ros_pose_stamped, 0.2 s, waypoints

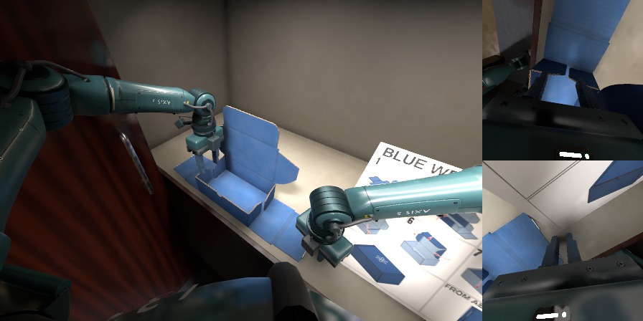R 338 -133 14, 6 -16 -99, -73 -68 7, 15. L 526 208 81, -9 -2 -100, 90 -42 -7, 54. Base. Head 12 42. Camera 107 15 506, 73 15 -67, 20 -98 0
right_pose: {position: {x: 0.3380, y: -0.1334, z: 0.0143}, orientation: {x: 0.915, y: -0.395, z: 0.057, w: 0.063}}
right_gripper: {position: 0.0152}
left_pose: {position: {x: 0.5257, y: 0.2080, z: 0.0812}, orientation: {x: -0.841, y: -0.538, z: 0.042, w: 0.017}}
left_gripper: {position: 0.0544}
base: {forward: 0.0000, left: 0.0000, turn_left: 0.000}
head: {pan: 0.201, tilt: 0.739}

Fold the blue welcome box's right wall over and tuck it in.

right_pose: {position: {x: 0.3440, y: -0.1265, z: 0.0118}, orientation: {x: 0.913, y: -0.399, z: 0.057, w: 0.064}}
right_gripper: {position: 0.0162}
left_pose: {position: {x: 0.5243, y: 0.2113, z: 0.0642}, orientation: {x: -0.840, y: -0.540, z: 0.047, w: 0.027}}
left_gripper: {position: 0.0558}
